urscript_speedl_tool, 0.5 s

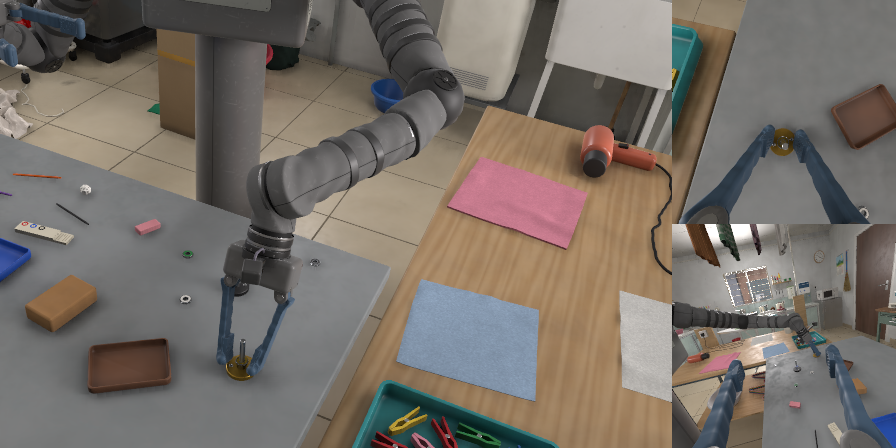R -412 452 1035, 88 7 -47, -47 3 -88, 124. L -48 731 656, -14 90 -40, -94 0 34, 30. Camera 1539, 7 59 80, 99 -12 0

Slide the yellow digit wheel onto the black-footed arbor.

speedl(in_tool([0.000, 0.000, 0.000, 0.00, 0.00, 0.00]), a=5) # right
rq_move(0) # right
speedl(in_tool([0.000, 0.000, 0.000, 0.00, 0.00, 0.00]), a=5) # left
rq_move(255) # left
